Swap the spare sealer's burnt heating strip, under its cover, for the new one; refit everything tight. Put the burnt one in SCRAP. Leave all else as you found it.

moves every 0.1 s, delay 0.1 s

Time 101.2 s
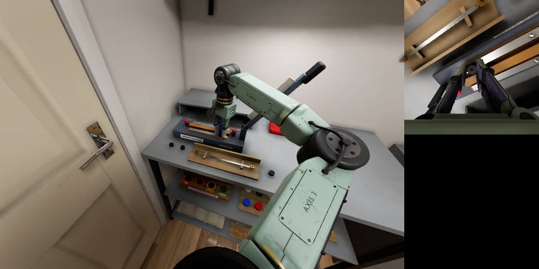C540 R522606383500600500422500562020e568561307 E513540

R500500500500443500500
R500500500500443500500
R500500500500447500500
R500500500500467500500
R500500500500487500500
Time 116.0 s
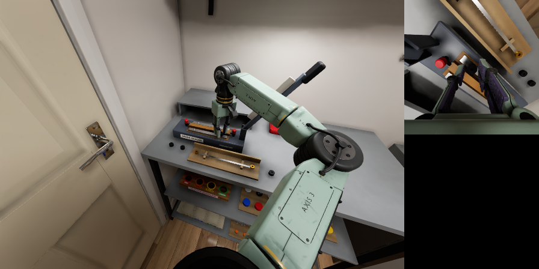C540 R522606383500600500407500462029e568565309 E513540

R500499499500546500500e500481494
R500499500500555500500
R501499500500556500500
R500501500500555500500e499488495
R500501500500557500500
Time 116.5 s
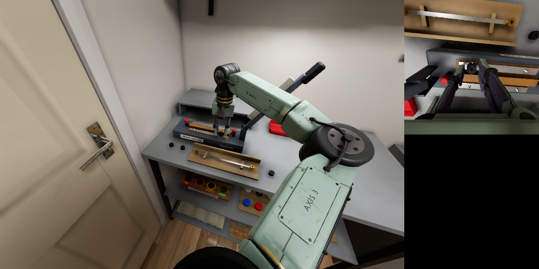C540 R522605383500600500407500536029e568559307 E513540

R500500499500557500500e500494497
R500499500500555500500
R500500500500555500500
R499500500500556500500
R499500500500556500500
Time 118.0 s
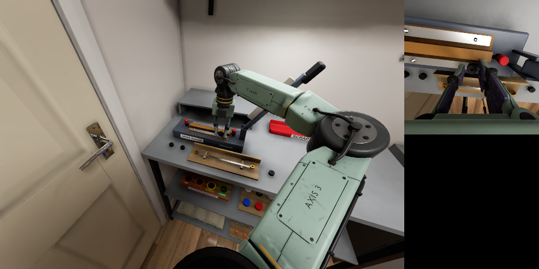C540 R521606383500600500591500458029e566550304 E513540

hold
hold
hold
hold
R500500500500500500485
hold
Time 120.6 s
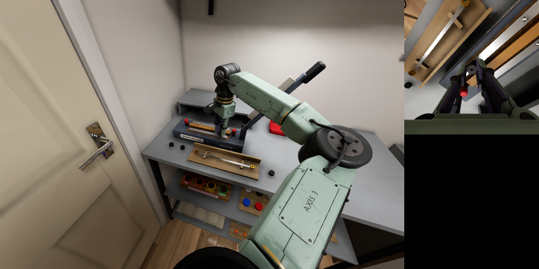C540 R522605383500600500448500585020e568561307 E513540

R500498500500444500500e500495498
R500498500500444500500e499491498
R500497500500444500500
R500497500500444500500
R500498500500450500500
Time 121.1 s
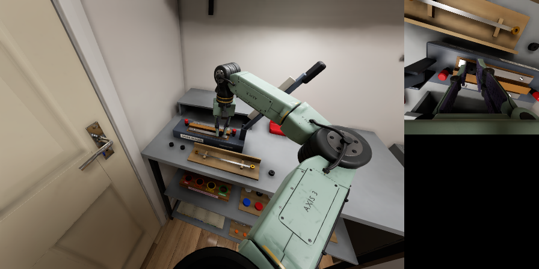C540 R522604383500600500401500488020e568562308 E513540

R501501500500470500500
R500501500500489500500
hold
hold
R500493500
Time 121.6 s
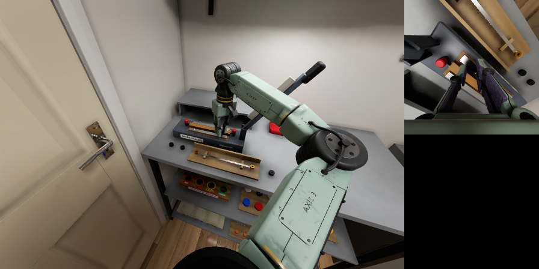C540 R522605383500600500407500462020e568563308 E513540

R497487499500502500500
R481488492500512500500
R462495485500523500500
R449504480500529500500
R443510478499531500500
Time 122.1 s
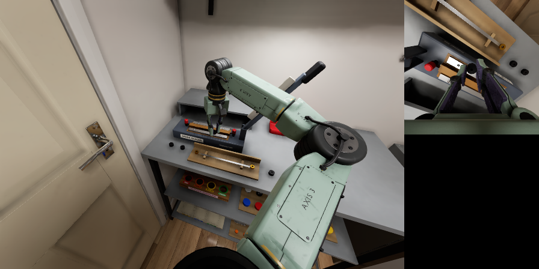C540 R508601378500600501401500489020e565559310 E513540

R440513476499533500500
R441515476500533501500
R445519477500533501500
R450525480500533501500
R467531487500531501500
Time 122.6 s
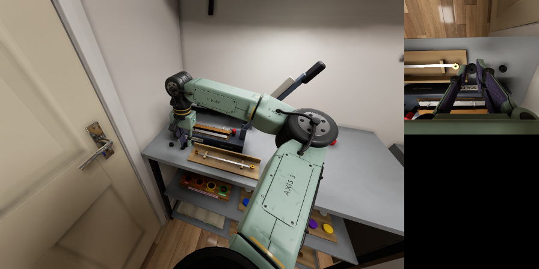C540 R478611366501600500412500548020e554556318 E513540

R484533494500528501500
R495525498500518501500
R499515500
R500507500
hold
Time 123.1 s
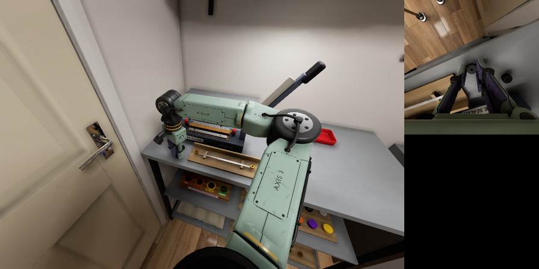C540 R473622364500600500428500569020e552559321 E513540

hold
R500501500499500500511
hold
R500500501500500500500
hold
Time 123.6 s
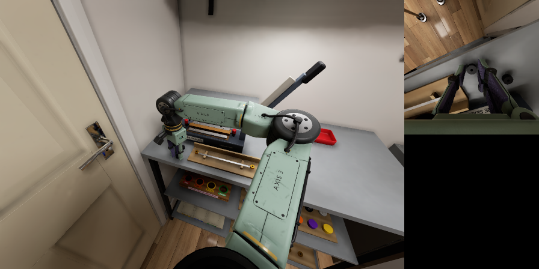C540 R473622364500600500428500569031e552559321 E513540

R501492500e500493498
R501480500e499487496
R509467503500503500500
R523460508500509500500
R539462513500517500500
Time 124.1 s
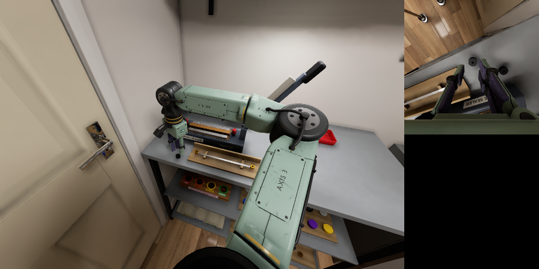C540 R476612365500600500430500572031e553555319 E513540

R550473517500523500500
R556482519500526500500
R560485520500528500500
R559485519500528500500
R558485520500528499500
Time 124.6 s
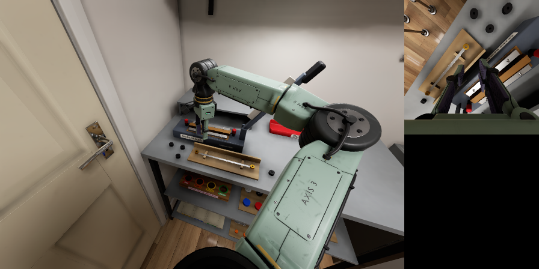C540 R504599374499600500469499595031e563548307 E513540

R559485521500528499500
R557485520500528500500
R550490517500525500500
R537498512500520499500
R521504507500512499500
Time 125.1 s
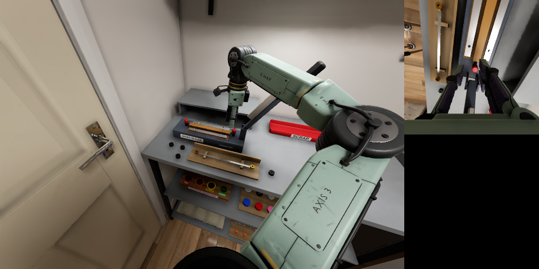C540 R533592384499600500518500598031e567546301 E513540

hold
R502501501
R500500500500500499500
hold
hold
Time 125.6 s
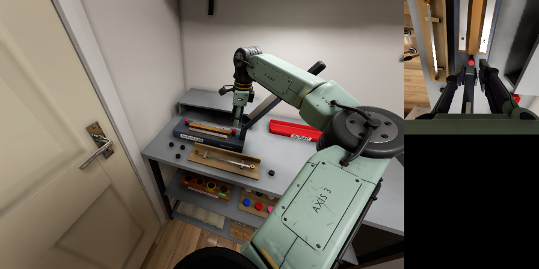C540 R537593385500600500525500597031e567546301 E513540

hold
R499507500
R499514499
R500517499
R500516500
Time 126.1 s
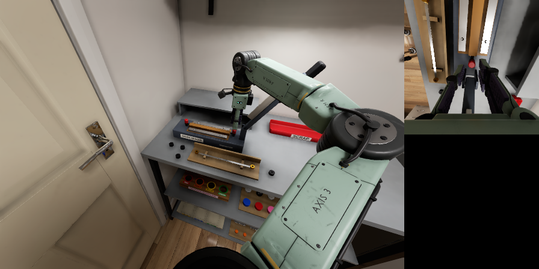C540 R537598385500600500525500597031e568548301 E513540

R500516500
R500516500
R500510500
R500503500
hold
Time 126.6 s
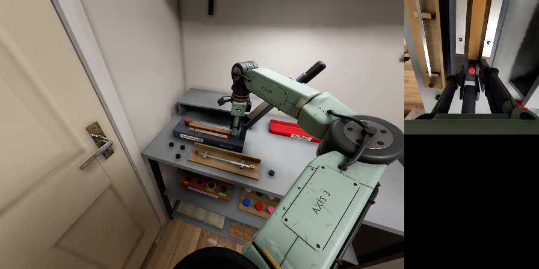C540 R537604385500600500525500597031e569551301 E513540

hold
hold
hold
R500499500
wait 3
R500500500500500500478
hold
hold
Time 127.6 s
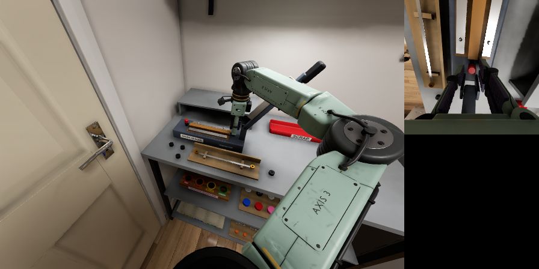C540 R537604385500600500525500597025e569551301 E513540

hold
hold
hold
hold
hold
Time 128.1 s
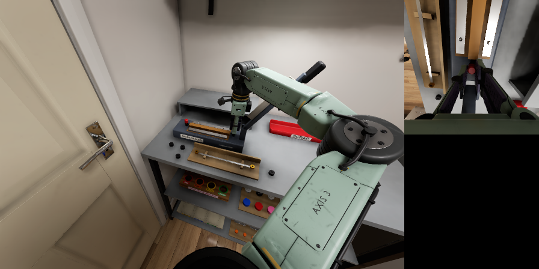C540 R537604385500600500525500597016e569551301 E513540

R500498500
R500495500
R500492500
R500488500
R500487500
hold
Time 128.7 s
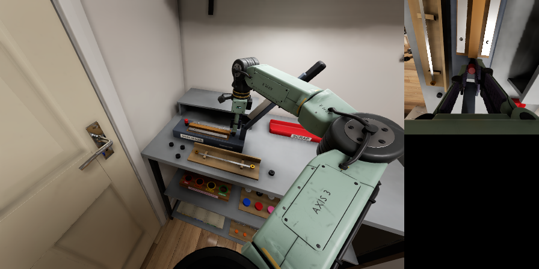C540 R537600385500600500525500597016e569549301 E513540

hold
R500501500
hold
R499497500
R499492499
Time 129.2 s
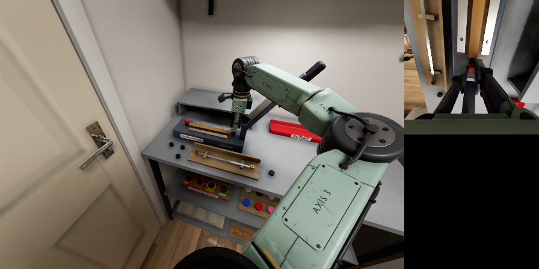C540 R537600385500600500525500597016e569549301 E513540

R494490491
R486492477
R483498463e516502479
R486503452e522506472
R501508451499501501500
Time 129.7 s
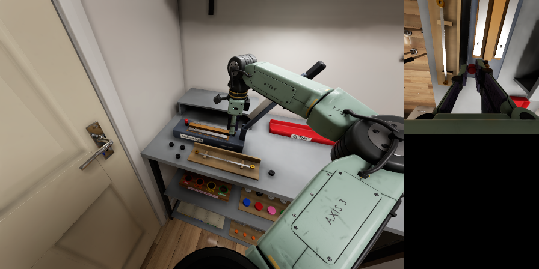C540 R531598371501600501525499597016e574548292 E513540

R522512454499502501500
R540513463499502501500
R549514470499502501500
R552514474499503500500
R553513476
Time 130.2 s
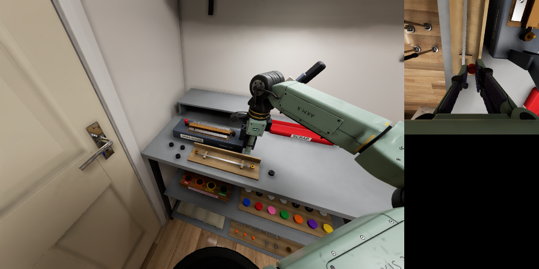C540 R550605351500600500529500596016e586553268 E513540

R553513477500502499500
R553513478500503500500e507506463
R552515478e504504466
R548519480500502499500e504509471
R538524484500502499500e504513479
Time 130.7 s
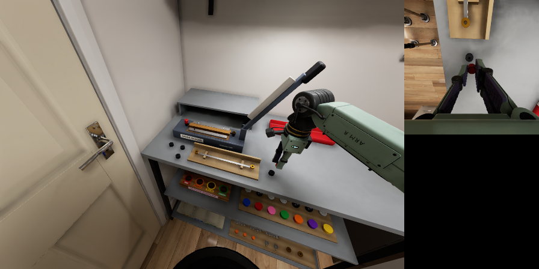C540 R575611340499600500532500595016e589557253 E513540

R522526491500502500500
R509523496
R502516499500501499500
R500509500
hold
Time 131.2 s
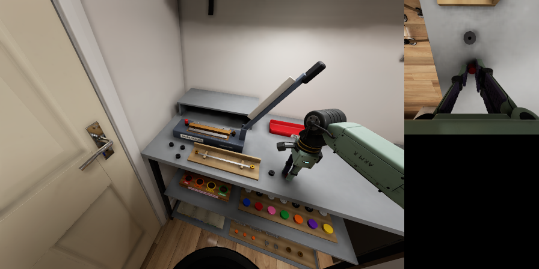C540 R584623336500600500535500594016e591563246 E513540

hold
R500500500500500500515
hold
hold
hold
hold
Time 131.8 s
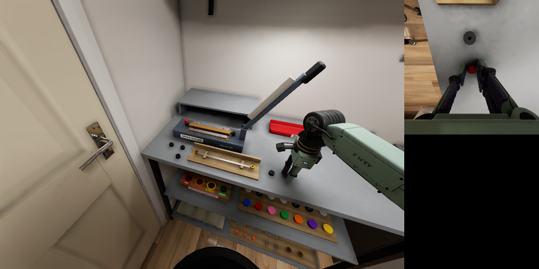C540 R584623336500600500535500594031e591563246 E513540

hold
R499498500
R498488501
R494477503
R477474512
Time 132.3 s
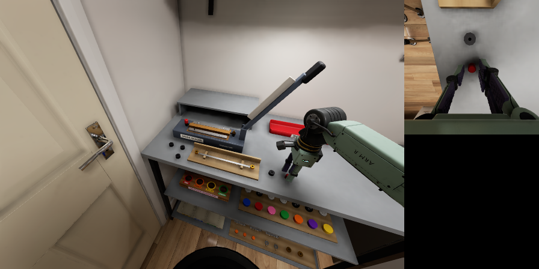C540 R582618337500600501535499594031e590561247 E513540

R459477521
R448483526
R446489527
R444491528
R444491528
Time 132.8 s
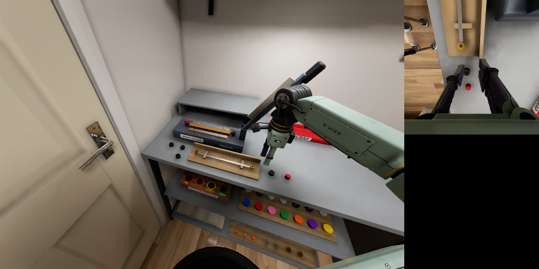C540 R556609350501600500535500594031e587553265 E513540

R446491529
R447491531500500501500
R446490533
R448491533
R449491535
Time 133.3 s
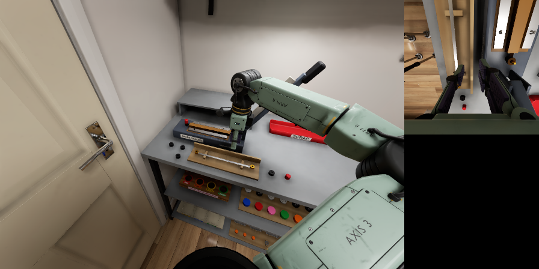C540 R530605366500600500535500594031e578550286 E513540

R450491536
R450491538
R453491538
R452490540
R453491540
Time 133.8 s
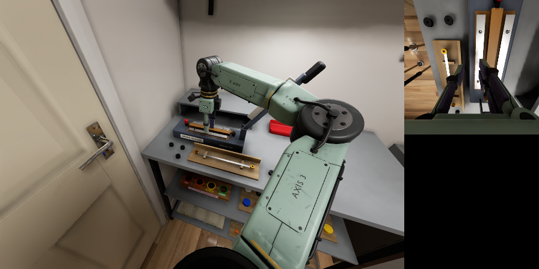C540 R501599388500600499535501594031e554548315 E513540

R453491540
R455493538
R465499529
R478505520
R491506510
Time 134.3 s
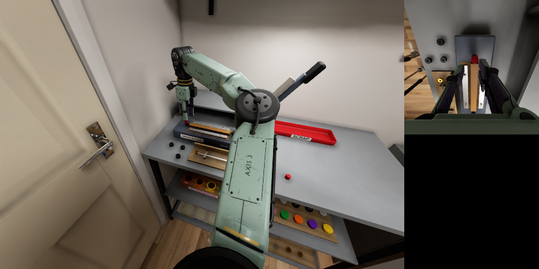C540 R482597404500600499535501594031e531550328 E513540

hold
hold
hold
R501506501
R501512501
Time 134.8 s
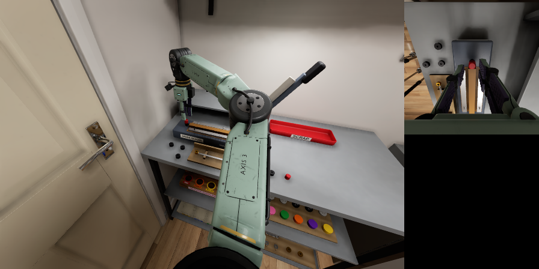C540 R480599406500600500535500594031e528551330 E513540

R501516501
R501514500
R500509500
hold
hold
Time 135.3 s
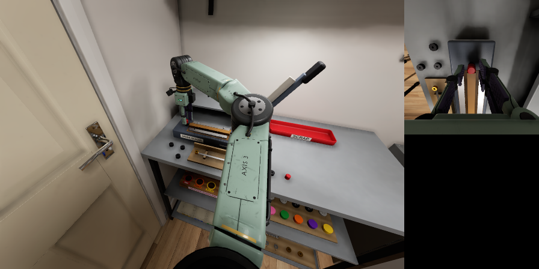C540 R481604406500600500535500594031e530554330 E513540

hold
R500500500500500500478
hold
hold
hold
hold
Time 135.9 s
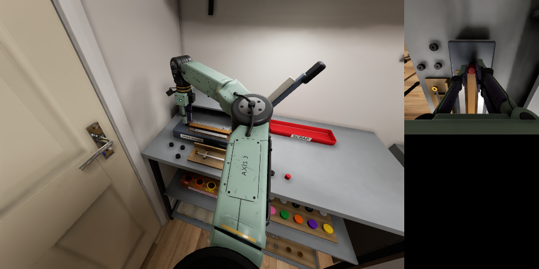C540 R481604406500600500535500594017e530554330 E513540

hold
hold
hold
R500498500
R500495500
R500491500
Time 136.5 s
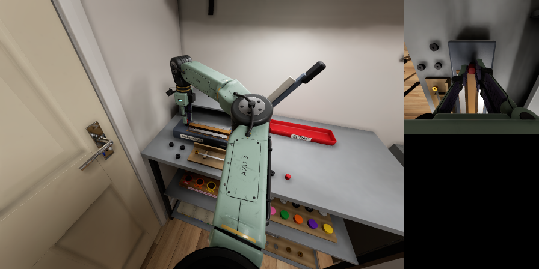C540 R481604405500600500535500594016e530554330 E513540

R500488500
R500487500
hold
hold
hold
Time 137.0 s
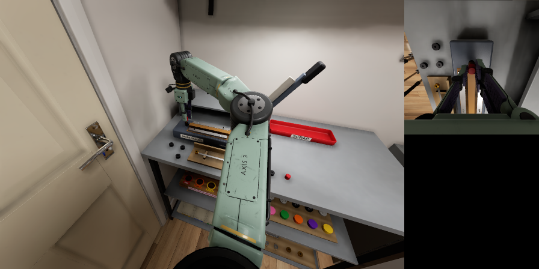C540 R481601406500600500535500594016e529552330 E513540

hold
R500495500
R499491498
R493494486
R486504473
R480514463
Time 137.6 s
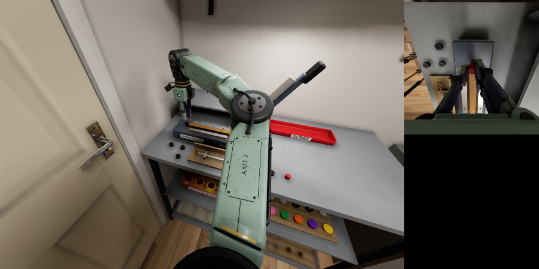C540 R479598403500600500535500594016e530551329 E513540

R477521458
R476524456
R475526455e512507498
R476526457e509515502
R478527460e506515503
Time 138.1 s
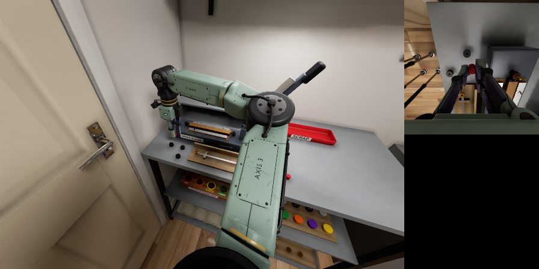C540 R466611379500600501535499594016e539553326 E513540

R485525472
R492523485
R497518494
R499512499
R500505500
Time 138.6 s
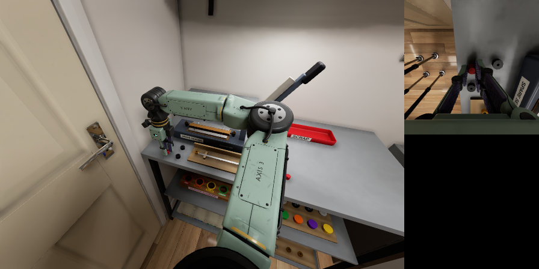C540 R460622369500600500535500594016e540558327 E513540

hold
R500500500
hold
R500500501500500500515
hold
R500500500
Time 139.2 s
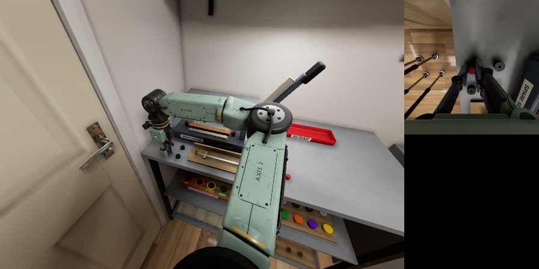C540 R460623369500600500535500594016e540558327 E513540

hold
hold
hold
hold
hold
hold
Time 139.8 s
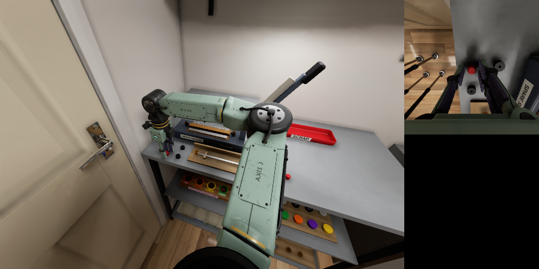C540 R460623369500600500535500594031e540558327 E513540

hold
R500498500
R501487500
R504474502
R518466510
R534465519
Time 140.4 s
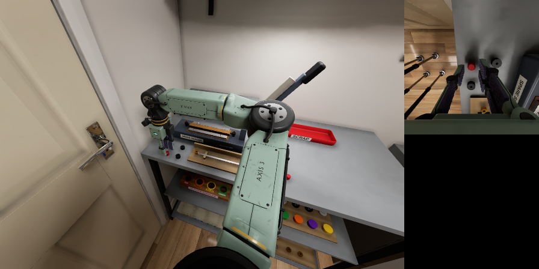C540 R461616370500600500535500594031e542554325 E513540

R546474525
R552481529
R554485531
R555486531
R554486530
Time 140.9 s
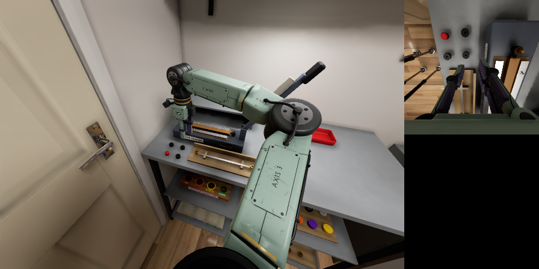C540 R484604382499600500535500594031e550552320 E513540

R551488528
R541495523
R526503515
R512504507
hold
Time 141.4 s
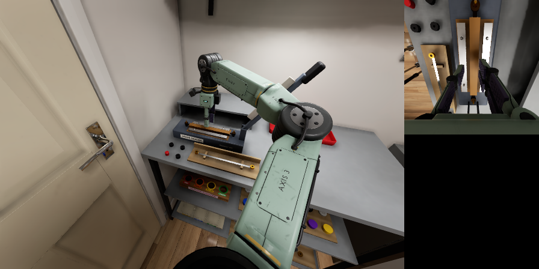C540 R509600395499600500535500594031e553554318 E513540

R500500500
hold
R500501500
R500505500
R500509500
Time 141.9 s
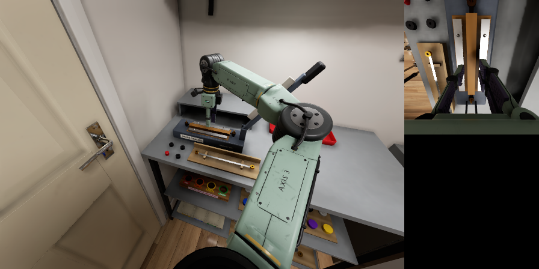C540 R509601395500600500535500594031e554554318 E513540

R500511500
R500511500
R500510500
R500510500
R500506500
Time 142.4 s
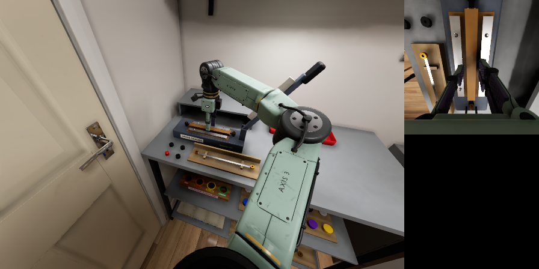C540 R509607395500600500535500594031e555556318 E513540

hold
R500500500
hold
R500500500500499500486
hold
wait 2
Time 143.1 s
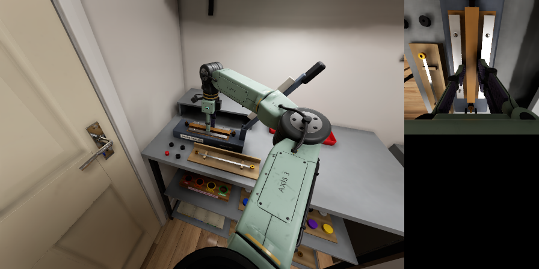C540 R509608395500600500534500594024e555557318 E513540

hold
hold
R500499500500500500494
R500496500
R500492500
